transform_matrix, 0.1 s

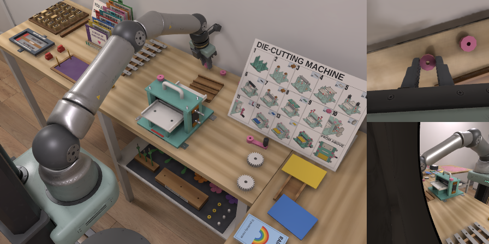R 788 70 31, 22 -5 -97, -18 -98 1, 25. Camera -168 -634 981, 50 45 -74, 63 -78 -5
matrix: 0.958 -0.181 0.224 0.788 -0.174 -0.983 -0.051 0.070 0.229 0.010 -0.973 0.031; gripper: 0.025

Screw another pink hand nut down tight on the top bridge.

matrix: 0.975 0.134 0.177 0.759 0.142 -0.989 -0.031 0.054 0.171 0.056 -0.984 0.057; gripper: 0.016
